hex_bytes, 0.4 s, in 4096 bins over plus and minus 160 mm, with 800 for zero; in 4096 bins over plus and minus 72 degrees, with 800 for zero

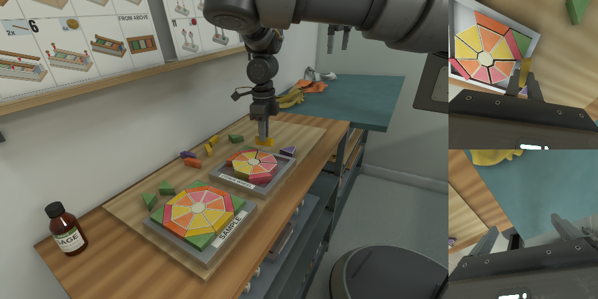R 485 146 1113, 0 100 0, 77 0 63, 110. L 97 331 685, 0 100 0, 46 0 89, 16. Base. Camera 420, -5 47 88, 100 10 0

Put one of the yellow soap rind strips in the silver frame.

80080080080080080000076D78785E7FD7FF8EAE08800800800
